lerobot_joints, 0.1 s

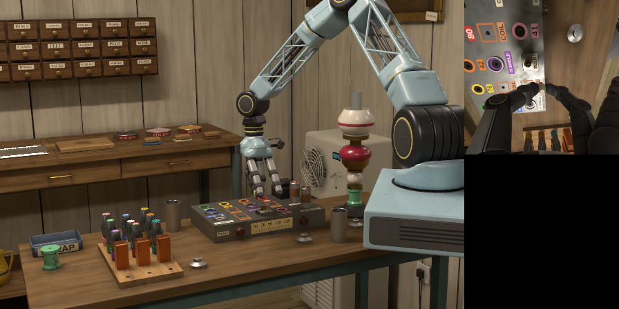R joints 61 47 31 99 -29 47 -142, 589 -413 155, -4 6 -100, -59 81 7, 9, tips 0 -16 174, 30 126 156, 0 16 177, -30 126 155. Torso joints 563. Base. Camera 44 1346 669, 33 -92 -21, -94 -33 -3
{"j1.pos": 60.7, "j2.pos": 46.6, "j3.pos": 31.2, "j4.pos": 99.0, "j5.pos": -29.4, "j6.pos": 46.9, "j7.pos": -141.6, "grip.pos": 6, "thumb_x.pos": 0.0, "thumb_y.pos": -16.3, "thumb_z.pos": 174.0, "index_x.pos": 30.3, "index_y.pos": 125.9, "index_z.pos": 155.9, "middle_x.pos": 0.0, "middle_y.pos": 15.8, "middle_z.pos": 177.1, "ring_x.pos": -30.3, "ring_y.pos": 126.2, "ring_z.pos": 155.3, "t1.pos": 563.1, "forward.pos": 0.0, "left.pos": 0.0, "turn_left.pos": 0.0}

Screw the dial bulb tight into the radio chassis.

{"j1.pos": 62.6, "j2.pos": 49.6, "j3.pos": 31.6, "j4.pos": 95.2, "j5.pos": -31.9, "j6.pos": 48.7, "j7.pos": -149.1, "grip.pos": 0, "thumb_x.pos": 0.0, "thumb_y.pos": 21.6, "thumb_z.pos": 150.1, "index_x.pos": 30.3, "index_y.pos": 126.3, "index_z.pos": 155.8, "middle_x.pos": 0.0, "middle_y.pos": -41.5, "middle_z.pos": 132.2, "ring_x.pos": -30.3, "ring_y.pos": 125.9, "ring_z.pos": 155.7, "t1.pos": 563.1, "forward.pos": 0.0, "left.pos": 0.0, "turn_left.pos": 0.0}
